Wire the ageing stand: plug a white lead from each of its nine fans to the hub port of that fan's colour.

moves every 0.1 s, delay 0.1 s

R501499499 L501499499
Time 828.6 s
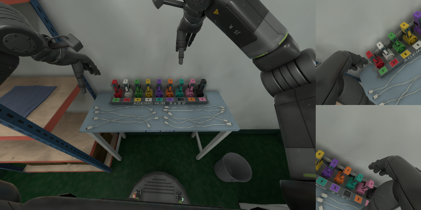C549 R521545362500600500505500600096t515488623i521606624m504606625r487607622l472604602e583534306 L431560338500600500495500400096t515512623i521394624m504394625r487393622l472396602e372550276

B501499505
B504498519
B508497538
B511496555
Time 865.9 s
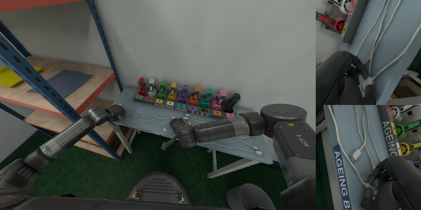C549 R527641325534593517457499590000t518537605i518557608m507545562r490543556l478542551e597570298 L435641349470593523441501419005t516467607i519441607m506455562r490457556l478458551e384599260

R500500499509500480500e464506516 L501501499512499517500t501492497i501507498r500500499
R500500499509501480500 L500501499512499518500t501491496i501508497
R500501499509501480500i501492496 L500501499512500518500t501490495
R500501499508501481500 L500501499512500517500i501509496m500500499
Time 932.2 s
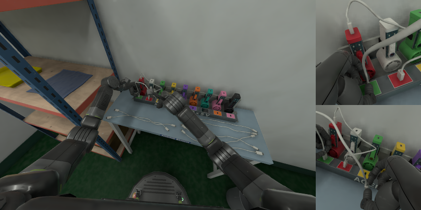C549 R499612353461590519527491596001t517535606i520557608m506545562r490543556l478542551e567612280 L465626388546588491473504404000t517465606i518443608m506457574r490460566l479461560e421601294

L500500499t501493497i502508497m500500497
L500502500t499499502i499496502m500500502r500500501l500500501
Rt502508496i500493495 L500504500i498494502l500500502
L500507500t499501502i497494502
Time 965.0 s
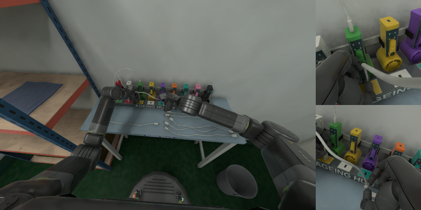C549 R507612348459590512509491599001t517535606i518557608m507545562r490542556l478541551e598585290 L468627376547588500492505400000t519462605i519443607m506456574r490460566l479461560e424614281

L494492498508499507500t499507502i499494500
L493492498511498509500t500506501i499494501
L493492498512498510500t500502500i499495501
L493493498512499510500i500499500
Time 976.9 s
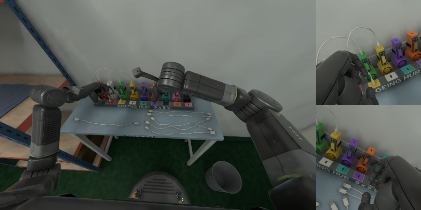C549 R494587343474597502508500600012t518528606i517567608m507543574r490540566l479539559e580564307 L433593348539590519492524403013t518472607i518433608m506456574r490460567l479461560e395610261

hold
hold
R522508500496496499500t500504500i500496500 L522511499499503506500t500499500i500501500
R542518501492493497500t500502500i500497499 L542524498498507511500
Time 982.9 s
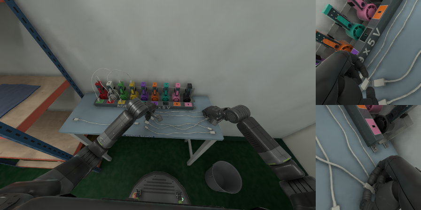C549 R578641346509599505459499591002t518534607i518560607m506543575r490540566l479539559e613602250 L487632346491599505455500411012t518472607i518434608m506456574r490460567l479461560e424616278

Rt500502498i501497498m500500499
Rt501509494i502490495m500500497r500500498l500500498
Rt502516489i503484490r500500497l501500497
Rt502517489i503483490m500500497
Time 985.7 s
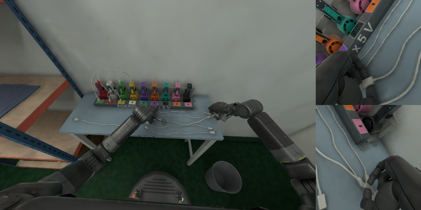C549 R585632345510599504459500591001t518536606i518558608m506545562r490542556l478542551e617597250 L490642346491599504461500408008t518469607i518437607m506456574r490460567l479461560e427619275

L499502499i500505501
hold
Lt500495497i501506497m500500499r500500498l500500499
Lt501487493i502513493m500500497r500500497l501500497
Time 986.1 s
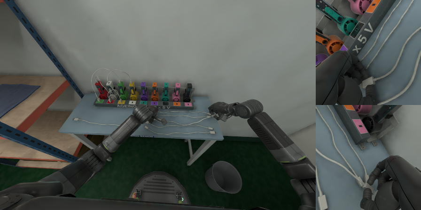C549 R585632345510599504459500591001t518536606i518558608m506545562r490542556l478542551e617597250 L490641346491599504461500408005t518468607i518440608m506457574r490460567l479461560e427619275

L498502498t502482489i504518489
R498497499 L498497499m500500497r500500497
R495496498 L497492499m500500497r500500497l501500497
R488496495500501499500 L494485498500501501500t502482490m500500497
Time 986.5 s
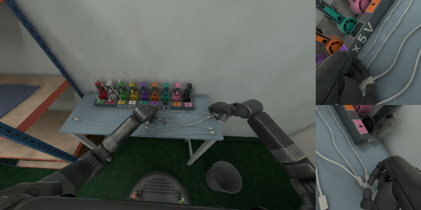C549 R585632345510599504459500591001t518536606i518558608m506545562r490542556l478542551e617597250 L490641346490599504461500408003t518466606i518440608m506456571r490460563l479461557e427619275

R479498492500502499500 L490480497501502501500m500500497r500500497
R472500489501502498500 L484479495501503501500m500500497r500500497l500500498
R469501488501502498500 L477482493501504502500
R468501487501502497500 L466489490501506502500t501482489m500500497r500499497l500500498
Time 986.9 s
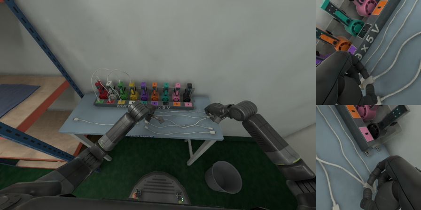C549 R576632342512599505461500592001t518536606i518558608m506545562r490542556l478542551e616599250 L485634344489599505459500409003t519466607i518440608m506456567r490460560l479461554e424617276

R470500488501503498500t501509495i502491495r500501500 L459495488501507503500
R480499492t501508496i502492496 L470499491
L488499496m500499498r499499499l500499499
hold
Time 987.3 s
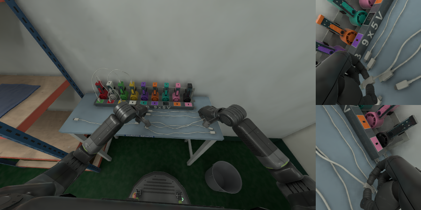C549 R567632338514599506464500593001t518536606i519558608m506545562r490543556l478542551e613603251 L474632341487599507452500412003t519466607i518440608m506456564r491459557l479461553e413615272

R501500500
Lr500499499l500499499
hold
R499501499500500499500 L498502499
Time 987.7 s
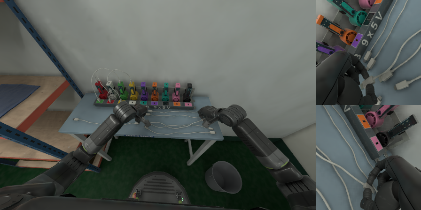C549 R567632338514599506464500593001t518536606i520558608m506545562r490543556l478542551e612603250 L473632341486599507452500412004t519466607i518440608m506455563r490458557l478459552e412615271

R499511500501500494500 L497512499503502504500
R499522500503501490500 L497523499505504508500
R499524499504501490500 L497524499505504509500
R500518499503501492500t500506497i500494497 L498518499505502508500t501486492i503514492r500499500l500499500
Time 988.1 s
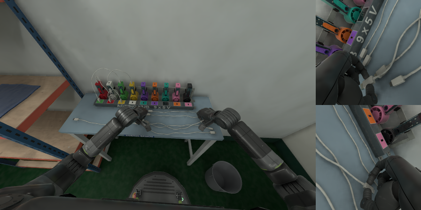C549 R567638338523597508465501594001t518536606i520558608m506545562r490543556l478542551e610605250 L472638341480597512449500414004t519466607i518440608m506455563r490458556l478459551e411616269

R499509500504501489500t500502499i500498499 L500510499506501510500t500495498i501505498l500499500
R499503500506500484500t500499500i500501500 L502505499508500514500t500501500i499500500r500501500l500501500
R498501499507500482500t500499500 L502503499510500516500t500502500i499499500r500501500l500501500
R498501499506500481500t500498500i500503500 L502502499510500517500t500502500i499498500
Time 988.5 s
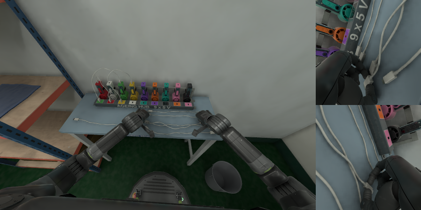C549 R568641339539591514466500594002t518535606i519558607m506545562r490543556l478542551e608608250 L472641341465591521448500414005t518467606i518440608m506455563r490458556l478459551e413617269

R498502499506500481500t500498501 L502502498510500517500t500502500i499497500
R499502500506500481500i500502501 L502502498510500517500
R499502500506500481500t501498500i500502501 L502502498510500517500t501502501i500498501
R499502500506500482500 L502502499509500516500
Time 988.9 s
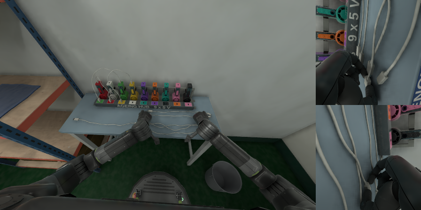C549 R568640339560577522466500594004t517533606i519560607m506545562r490543556l478542551e603611251 L472640341446577534448501414007t518468606i518438607m506455563r490459556l478459551e417618270

R499501500504500488500i500502502 L501501500506500511500i500498502
R500501500t501499501 Lt502502502
Ri500502502
Rt500502501i499499501m500498512r500497510l501497508 L500502500t500498501i500502500m500501511r500501510l501502508
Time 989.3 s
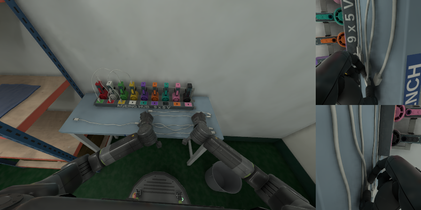C549 R568640339570567526466500594005t518532606i520560607m506545562r490543556l478542551e600613251 L472640341437567539448501415008t518469606i518437608m506455563r490459556l478459551e419619270

Rt500505500i499496500 Lt500496500i501506499
Lt500495500l501501507
Rt500504500i500495500m500501503 Lt500499500i500503500
Rt501502498i501497498 L499502500t501495497i501506496m500499500r500500499
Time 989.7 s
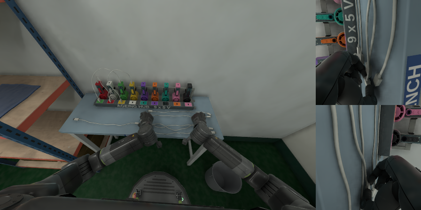C549 R568640339570567526466500594001t517535607i518558608m506543574r490540566l479539559e600613251 L472640341437567539448501415004t517467607i518439608m506457573r490460566l479461559e420619270

Rt502509494i502491494m500500498r500501498l500500498 Lt502488493i503512492m500500497r500500497l500500498
Rt502516490i503485490m500500497r500500497 Lt503483490i504517489l501500497
Rt502517490i503485490m500500497l501500497 Lm500500497r500500497
Rt502518490i503484490m500500497r500500497 Lt502483491m500500497r500500497l501499497
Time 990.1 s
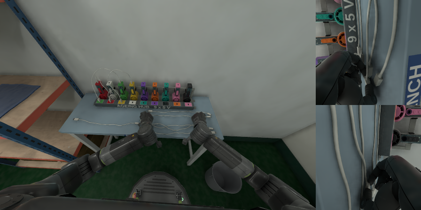C549 R568640339570566526466500594000t517535606i519557607m506543572r490540564l478539557e600613251 L472640341437567539448501415003t518466605i519440608m506456571r490460563l479461557e419619270

Rm500500497r500500497l501501498 Li504518490m500500497r500500497
R500500500499500501500m500500497l501501498 L499500500m500500497r500500497l500500498
R500494500498500505500i503483490m500500497r500500497l500500498 L497495501497500496500i504518489m500500497r500500497l500500498
R499486502497500510500m500500497l500500498 L496488502495499492500
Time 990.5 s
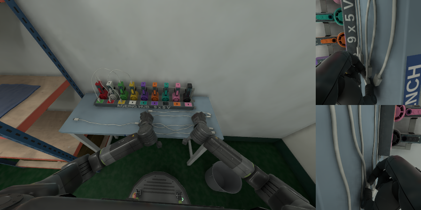C549 R568640339569567525466500594000t517535606i519557607m506543568r490540561l479540555e600613251 L472640341437567539448500415003t518466606i518440608m506456567r490460560l479460554e419619270

R494475505497501514500t502514492i502487492m500500497r500501497l500500498 L497479503495498487500t502485492i504516490m500500497r500499497l500499498
R488469508498502517500t502509495i501491495m500500497r500501497l500501498 L500473502496497485500t501489495i502512493m500500497l500499498
R483465510499503519500t502508496i500492496m500500497l500501498 L501470502497496483500t501493497i502509495
R481465511499503520500m500501498r500501498 L502470501497495483500m500499498r499499499
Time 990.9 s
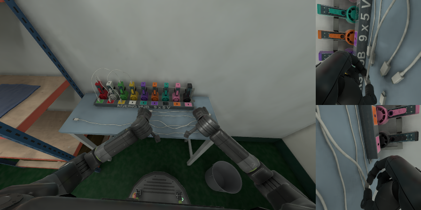C549 R565631341555581522468496595000t517535606i520557608m506543565r490541558l479540552e601612254 L472632342449580532451504413003t518466606i518440608m506456564r490459557l479459552e418618271

R481463512499503520500l500501499 L503470501498495482500l500499499e504498505
R481462512499503520500 L504470501498495482500r499499499e505498506
R480462512499503520500i502492495m500501500r500502499 L505472502498494482500e508499506
R480464512499503520500 L507474503497494482500
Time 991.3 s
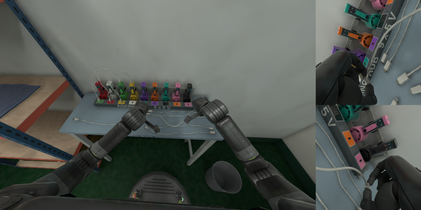C549 R556617345531593518474490596001t518535607i518557608m506544563r490541556l478541551e596611262 L474621342469591527459513410004t518466606i518440608m506455562r490458556l478458551e420618273

R481465512499504520500 L508477503497495482500
R481466513499504520500 L510480503498495482500
R481469517499503520500 L511483503498495482500
R481474521500503520500 L512485504498495482500
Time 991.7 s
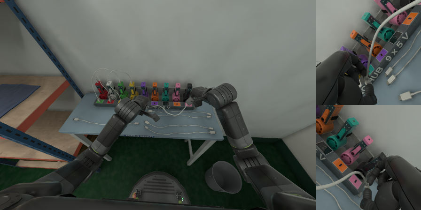C549 R547603350504599516482485597001t518535606i519557608m506545563r490543556l478541551e588610272 L479613343491597522470518406004t518466606i518440608m506455562r490458556l478458551e425618274

R481479526500503520500 L513485504498494482500
R481484530500504519500 L514486504498494482500e510500502
R482489535500504520500 L514486504497495482500e502497505
R482494538500503520500t501509495r499500500 L513486505498495482500e498496506
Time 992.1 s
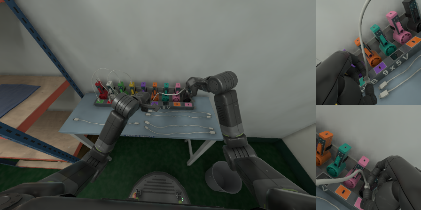C549 R539596362478596515491482598001t518535606i519557608m506545563r490543556l478541551e579609280 L485607345514597519483521404004t518466606i518440608m506455562r490458556l478458551e431620275

R484498539500503519500t501511494i501490494e490492514 L513486504498495481500e498497505
R487500538500503517500t502513493i502488492e498490513 L512487503498495483500e497498504
R491503536500503516500t502515492i502486491e504488511 L508491501499497489500e498498503
R493506533500503514500t502516490i503485490e500491509 L504495500
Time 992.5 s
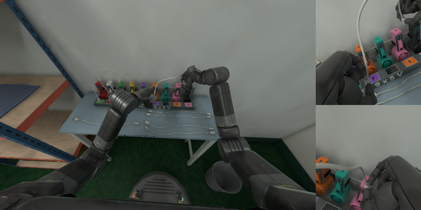C549 R532595377455588516500482598001t518535606i518557608m506545563r490543556l478541551e574605286 L491602346536592517494521402004t518466606i518440608m506455562r490458556l478458551e430618277

R498510525500502510500t502518489i504484489e498495505 L500498499500500499500
R500511516500501506500
R501507508501501502500t503519489i503482488
R500502502t502515492i503486491m500500499
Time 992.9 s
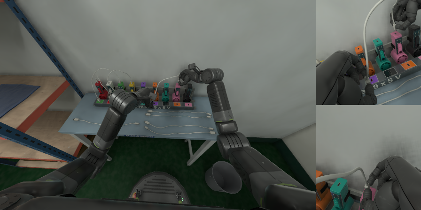C549 R530599387444581516504484599001t517535606i518557608m506545563r490543556l478541551e573603289 L492601347538591517495521402004t518466606i518440608m506455562r490458556l478458551e430618277

Rt502510495i502490494r500501499l500501499
Rt502509496i502491495
hold
Rt501509495
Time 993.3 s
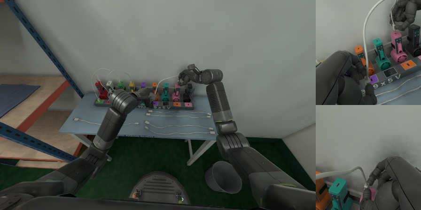C549 R530599387444581517504483598001t518535607i519557608m506545562r490544555l478542550e573603289 L492601347538591517495521402004t518466606i518440608m506455562r490458556l478458551e430618277

hold
R501499499
hold
hold
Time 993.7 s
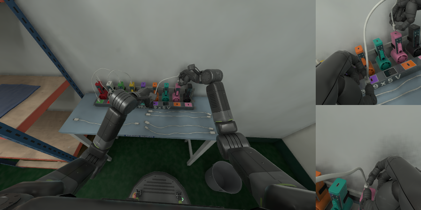C549 R530599387444581517504483598001t518535607i519557608m506545562r490544555l478542550e573603289 L492601347538591517495521402004t518466606i518440608m506455562r490458556l478458551e430618277

hold
R500503499504500498500 L500499499
R501506500508501497500
R501507500507501497500
R500504500
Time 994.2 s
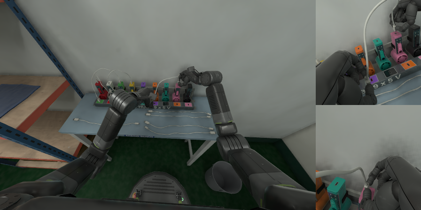C549 R531600388446582521504478597001t518535607i519557608m506545562r490544555l478542550e573605287 L492601347538591517495521402004t518466606i518440608m506455562r490458556l478458551e430618277

R499502498 L500499499
R498501497
R499501496
R500501496498500500500
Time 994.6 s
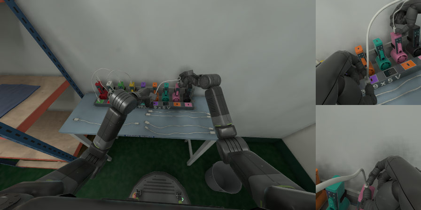C549 R531602388447582524505475597001t518535607i519557608m506545562r490544555l478542550e573606286 L492601347538591517495521402004t518466606i518440608m506455562r490458556l478458551e430618277

R501503499491500501500t501511495i501489494m500500501r500500501l501499501
R502505503485500501500t502512493i502487492
R502508503486499501500t502514492i503486491
R502511501491500500500t501516491i503485490e505491507
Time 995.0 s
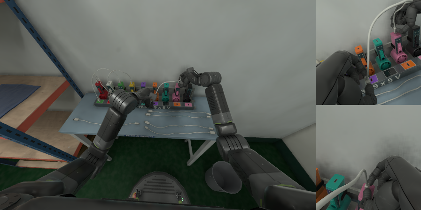C549 R531602388446583516505484599001t518535606i518557608m506545563r490543556l478542551e573603289 L492601347538591518495521402004t518466606i518440608m506455562r490458556l478458551e430618277

R502510500t501518490i504483490
Rt500519489i504483489
hold
hold
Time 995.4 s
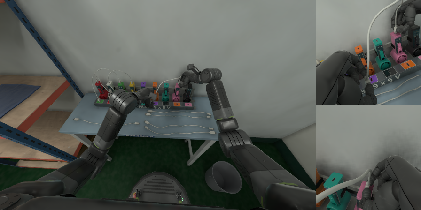C549 R532603388446583510505491599001t519535606i519557607m506545563r490543556l478542551e574600291 L492601347538591518495521402004t518466606i518440608m506455562r490458556l478458551e430618277

hold
hold
hold
R498506499
R497506499
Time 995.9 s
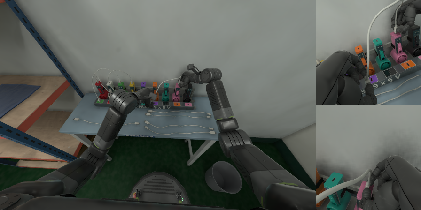C549 R532603388446584510505491599001t519535606i519557607m506545563r490543556l478542551e574600291 L492601347538591518495521402004t518466606i518440608m506455562r490458556l478458551e430618277

R497508500
R498511500
R498512499
R498513499
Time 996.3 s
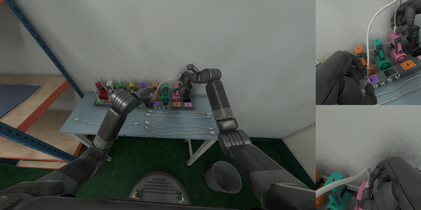C549 R532603389446583510505491599001t519535606i519557607m506545563r490543556l478542551e574600291 L492601347538591518495521402004t518466606i518440608m506455562r490458556l478458551e430618278

hold
R498513500
hold
hold
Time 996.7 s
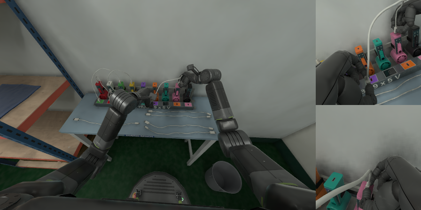C549 R532604389446583511505491599001t519535606i519557607m506545563r490543556l478542551e574601291 L492601347538591518495521402004t518466606i518440608m506455562r490458556l478458551e430618278

hold
hold
R498505499499500500500t500512495i502489495
R500500499t500502499i500498499
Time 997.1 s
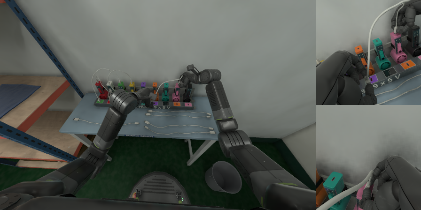C549 R532604389446583511505491599001t519535606i519557607m506545563r490543556l478542551e574601291 L492601347538591518495521402004t518466606i518440608m506455562r490458556l478458551e430618278

R500499499500500500500t500499500i500501500
Rt500498500
Rt500497501i500502500
R499499498499500500500
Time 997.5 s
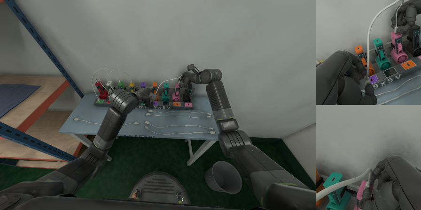C549 R532604388446583510505491599003t519534605i518558607m506545563r490543556l478542551e574601290 L492601347538591517495521402004t518466606i518440608m506455562r490458556l478458551e430618277

R499495498497500498500t500498500
R498488498495500496500t500501499
R498485499494500494500
R498486498494500494500t500501500i500502500m500499504r500498503l500500502
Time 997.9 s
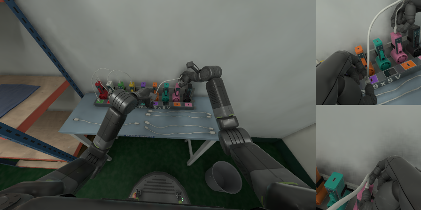C549 R532602387449586506505495600005t519532606i518559607m506545563r490543556l478542551e574599292 L492601346538591517495521402004t518466606i518440608m506455562r490458556l478458551e430618277

R499491498496500496500t499500501m500500506r500499503l500499503
Rm500500506r500498506l501498506
Rm500500506r500499504l501498505
R500499499500500500500t499503500i500498501m500499506r500498507l501499506
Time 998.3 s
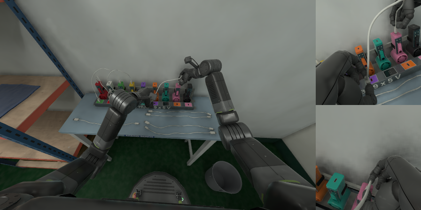C549 R532599387453588502505500600005t518533606i518561607m506545569r490541561l478540555e574595295 L492601346538591517495521402004t518466606i518440608m506455562r490458556l478458551e430618277

Rt499505500i500496501
Rt500503500i500498501l500500502
Rt500504498i500497498m500500499r500501500l500500499
Rt501509495i501492495m500500497r500500497l500500497
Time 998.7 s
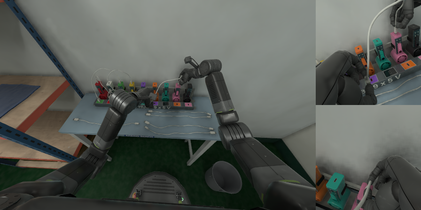C549 R532599387453588502505500600000t518536606i518559608m506544574r490540566l479539560e574595295 L492601346538591517495521402004t518466606i518440608m506455562r490458556l478458551e430618277

Rt501513492i502488492l501500497
Rt500497502i500500502m500500502r500500501l500500501
Rt500498501i500499501m500500502r500500502
Rt501502499i501495499m500500499r500501499l500500499
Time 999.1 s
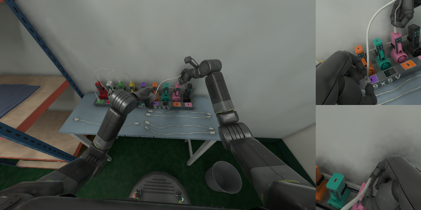C549 R532599387453588502505500600000t518539605i519556607m507543573r490540565l479539558e574595295 L492601346538591517495521402004t518466606i518440608m506455562r490458556l478458551e430618277

Rt500506497i501493497m500500497r500500497
Rt500502499i500498499m500500497l501501497
R498501500t500499501i500501501m500500497r500500497l501501498
R497504500m500500498 Lt500494497i502509494r500499500
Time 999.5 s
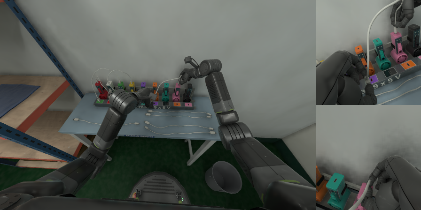C549 R532599387453588502505500600000t518538605i519555607m507544570r490540562l479540556e574595295 L492601346538591517495521402004t518466606i518440608m506455562r490458556l478458551e430618277

R497506500m500500501r500501501l500500501
R497509499t499499501m500500503r500500502l500499502
R498511499r500500503l500499503
R499513499m500500502
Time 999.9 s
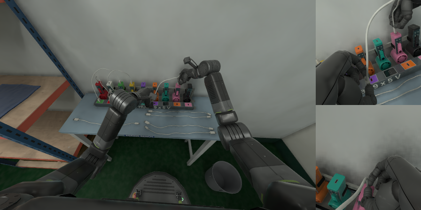C549 R531599388453588503505499600000t518538605i519555606m507543571r490541563l479540557e573595296 L492601347538591518495521402004t517467606i519440608m506455562r490457556l478458551e430618277

R500514499t499501501i499499501
Rt499502500i500498500m500500499r500500499l500500499
Rt499503500i500497500m500500497r500500497l500500497
Rm500500498r500500498l501500498
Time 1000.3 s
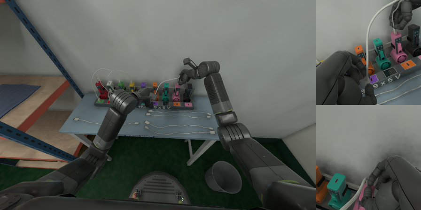C549 R531600388453588504505499600000t519538605i519555606m507543572r490540564l479539558e573595296 L492601347538591518495521402004t517467606i519440608m506455562r490457556l478458551e430618277

R500504499t499501501i500500501
R500497499498500499500t499498502i499503502m500500502r500500502l500500502
R503493499498500493500t499493502i499508502m500499503r500501503
R508490499499500487500t500492502i499509501r500500502
